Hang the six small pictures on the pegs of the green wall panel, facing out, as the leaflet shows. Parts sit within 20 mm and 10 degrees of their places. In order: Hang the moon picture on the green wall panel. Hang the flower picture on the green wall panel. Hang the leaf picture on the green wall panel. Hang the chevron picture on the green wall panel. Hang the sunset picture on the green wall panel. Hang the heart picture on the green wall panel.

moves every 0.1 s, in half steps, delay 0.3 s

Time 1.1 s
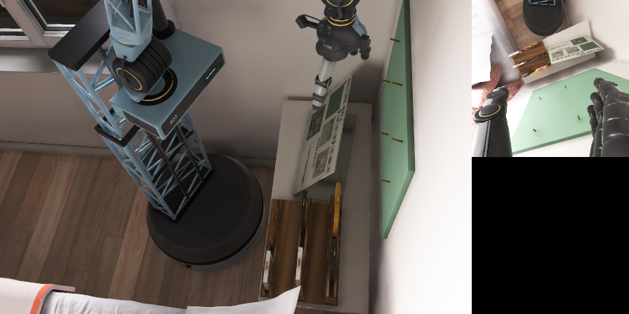C559 R529724431500600500556500583152t500408676i530590678m500590678r470590678e422633468

hold
R497508500497498500500t500503500i500497500m500497500r500497500
R494520497493496499500t500507500i500493500m500493500r500493500
R489542491487490496500t500510500i500490500m500490500r500490500
R483566486482484493500t500510499i500490499m500490499r500490499
R479584476477480491500t500509499i500490499m500490499r500490499
R479594467475476491500t500507500i500496500m500496500r500496500
R480598457475474491500t500506500i500496500m500496500r500496500
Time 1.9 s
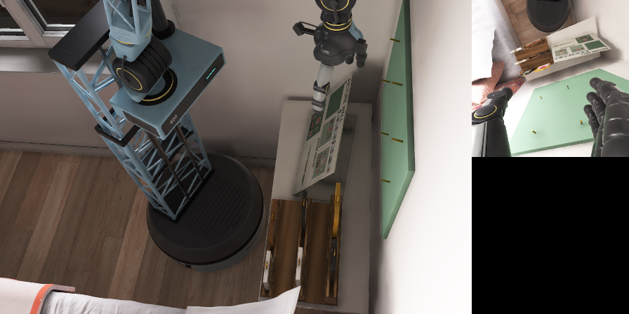C559 R527733429503600491551506586137t500418676i530579678m500579678r470579678e420632470

R482600453476474490500t500498501
R485598448479474487500t500507502i500492501m500492501r500492501
R486596446482472487500t500499499i500499500m500499500r500499500
R486594443484472490500t500502499
R488594442487474490500t500507500i500497500m500497500r500497500
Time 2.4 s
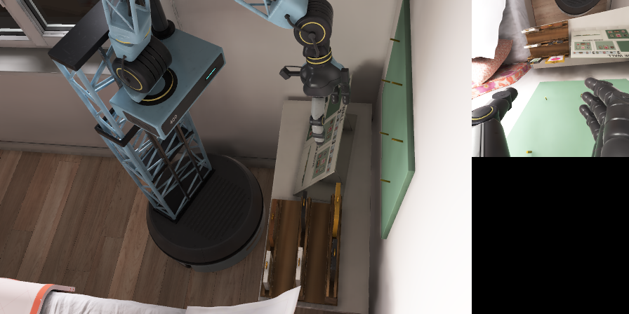C559 R523758418514595473532521592123t500424677i530571678m500571678r470571678e420632469

R489596441490476490500t500501499i500501500m500501500r500501500
R488594439492476489500
R485594439494478489500
R482594439499480490500
R476594439500482492500
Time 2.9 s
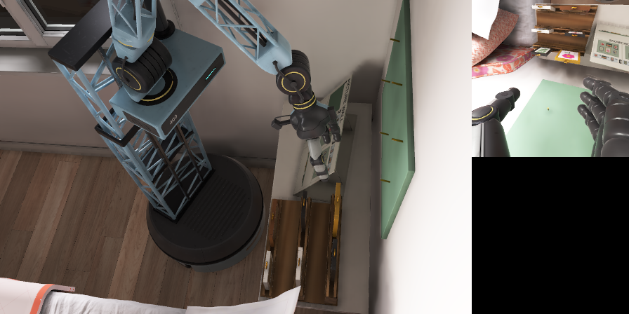C559 R520782403529590469512529595119t500428676i530570678m500570678r470570678e430636460

R473592436501484490500
R469590440503486489500
R465590439503490489500
R461590440504492490500
R458590443507492490500
